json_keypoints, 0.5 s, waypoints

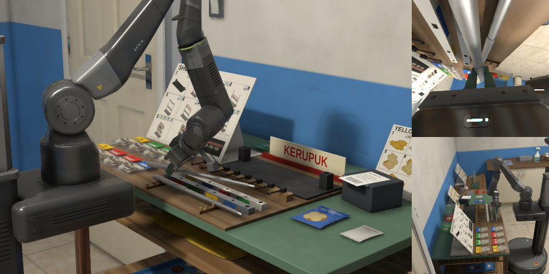R 373 4 71, 3 70 -72, -94 -21 -25, 15. Base. Camera -607 -1383 617, 60 76 -26, 78 -62 1
{"arm": {"points": [368.6, -79.0, 157.3, 389.5, 8.2, 75.6, 356.1, 0.7, 66.8]}, "base": [0.0, 0.0, 0.000]}

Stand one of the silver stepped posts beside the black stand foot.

{"arm": {"points": [433.6, -61.2, 185.7, 455.4, 25.2, 104.7, 443.0, 15.0, 92.9]}, "base": [0.0, 0.1, 0.000]}
